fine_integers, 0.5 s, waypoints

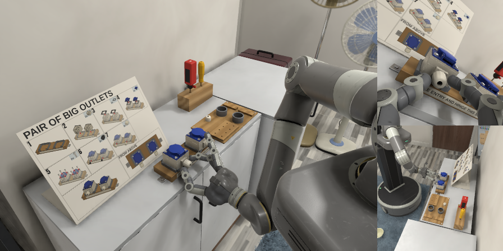R 514 180 51, 90 43 3, 35 -78 52, 26, tips 0 -27 176, 30 110 168, 0 22 179, -30 109 170. Base. Camera -88 411 674, 76 -29 -58, -36 -93 -1
51388,17963,5105,18747,10185,22065,2616,0,-2711,17593,3034,11045,16820,0,2235,17900,-3034,10871,16984,0,0,0

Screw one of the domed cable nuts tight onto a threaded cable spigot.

51462,18142,5026,20016,8769,22646,467,0,-1681,17344,3034,11885,16158,0,450,17311,-3034,12141,15985,11,0,2
